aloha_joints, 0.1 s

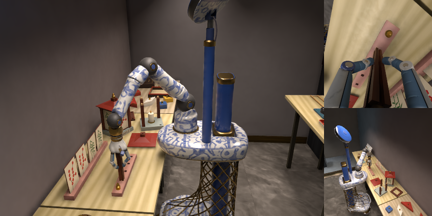R joints -34 37 16 102 -13 43 56, 388 335 119, -1 0 -100, 100 0 -1, 22, tips 0 -19 146, 18 9 146, -17 8 146. Torso joints 577. Base. Camera 6 1474 920, 12 -91 -39, -99 -12 -3
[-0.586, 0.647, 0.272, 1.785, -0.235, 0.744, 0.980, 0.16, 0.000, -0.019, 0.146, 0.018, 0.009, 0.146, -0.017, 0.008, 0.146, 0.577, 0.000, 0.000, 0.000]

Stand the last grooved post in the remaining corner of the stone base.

[-0.586, 0.647, 0.272, 1.785, -0.234, 0.744, 0.980, 0.06, 0.000, -0.012, 0.143, 0.005, 0.003, 0.140, -0.004, 0.003, 0.140, 0.577, 0.000, 0.000, 0.000]
